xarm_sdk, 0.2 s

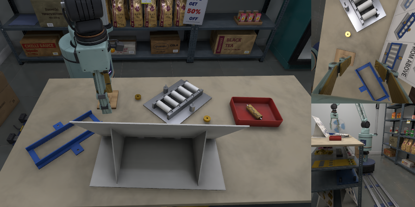R 544 -370 960, 2 1 -100, 65 -76 0, 99. Base. Camera 997 -743 1495, -38 59 -71, 84 55 1
arm.set_servo_cartesian([543.8, -369.9, 960.0, 180.0, -1.1, 40.2])
arm.set_gripper_position(480)
base.move(0.0, 0.0, 0.0)

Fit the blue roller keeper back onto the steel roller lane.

arm.set_servo_cartesian([515.9, -418.0, 959.0, 180.0, 0.0, 52.2])
